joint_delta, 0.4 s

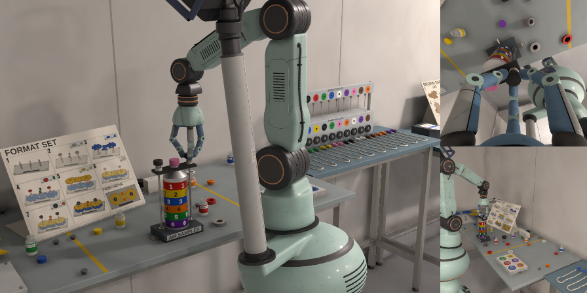R joints -5 -14 127 1 58 163, 286 29 1092, 1 2 -100, -93 -37 -1, 21, tips 0 -19 146, 16 9 146, -17 9 146. Torso joints 269. Base. Camera -763 1107 1539, 63 -73 -27, -76 -65 -2

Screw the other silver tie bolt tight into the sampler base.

R499501498498502460508t500496500i503502500m497501500 B500500500
